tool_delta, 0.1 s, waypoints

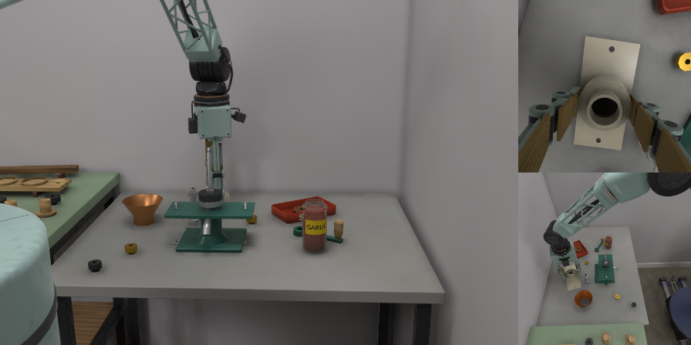R -121 467 1446, 0 100 0, 20 0 -98, 72. Base. Camera 512, 0 27 96, 100 1 0

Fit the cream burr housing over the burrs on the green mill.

R501499494500500500490 B500500500
